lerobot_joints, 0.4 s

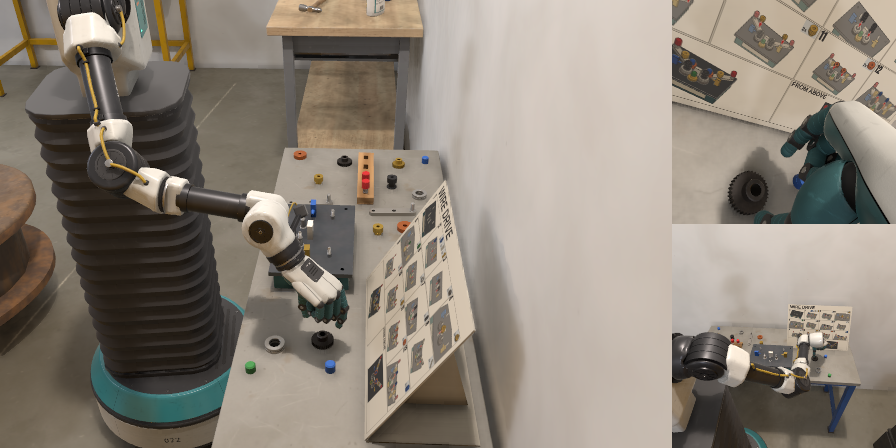R joints 7 45 71 31 -49 22, 440 -604 868, 0 0 -100, 87 -50 0, 34, tips 15 13 124, 15 81 125, 6 43 74, -10 40 66, -22 39 60. Torso joints 443. Base. Camera 393 -1489 1696, 7 82 -57, 100 -8 0
{"j1.pos": 7.1, "j2.pos": 44.7, "j3.pos": 71.3, "j4.pos": 31.2, "j5.pos": -48.8, "j6.pos": 22.3, "grip.pos": 36, "thumb_x.pos": 15.1, "thumb_y.pos": 12.8, "thumb_z.pos": 124.4, "index_x.pos": 15.4, "index_y.pos": 81.0, "index_z.pos": 125.4, "middle_x.pos": 6.4, "middle_y.pos": 43.4, "middle_z.pos": 74.2, "ring_x.pos": -10.0, "ring_y.pos": 40.3, "ring_z.pos": 66.0, "little_x.pos": -21.6, "little_y.pos": 38.7, "little_z.pos": 59.6, "t1.pos": 443.2, "forward.pos": 0.0, "left.pos": 0.0, "turn_left.pos": 0.0}

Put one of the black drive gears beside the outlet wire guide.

{"j1.pos": 10.0, "j2.pos": 40.3, "j3.pos": 62.7, "j4.pos": 29.8, "j5.pos": -42.9, "j6.pos": 17.7, "grip.pos": 36, "thumb_x.pos": 14.9, "thumb_y.pos": 12.4, "thumb_z.pos": 124.2, "index_x.pos": 15.4, "index_y.pos": 81.0, "index_z.pos": 125.4, "middle_x.pos": 6.4, "middle_y.pos": 43.5, "middle_z.pos": 74.0, "ring_x.pos": -10.0, "ring_y.pos": 40.3, "ring_z.pos": 66.1, "little_x.pos": -20.6, "little_y.pos": 38.8, "little_z.pos": 59.5, "t1.pos": 443.2, "forward.pos": -0.1, "left.pos": 0.0, "turn_left.pos": 0.0}
